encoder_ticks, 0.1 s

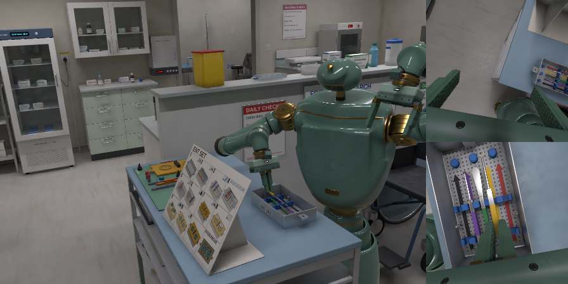R joints 62 50 -47 136 112 -115 -130, 416 -158 76, 17 30 -94, 87 -49 0, 7. L joints 143 58 -85 105 152 -121 73, 477 262 389, 41 -17 -90, -38 -93 1, 110. Torso joints 231. Base. Camera 1574 504 679, -75 -60 -29, -61 79 -5
2754,2619,1508,3590,3319,740,569,7,3677,2703,1086,3241,3772,669,2873,110,231,0,0,2048

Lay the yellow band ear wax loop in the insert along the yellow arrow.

2733,2618,1509,3590,3297,748,557,0,3677,2702,1086,3241,3772,669,2873,110,231,0,0,2048
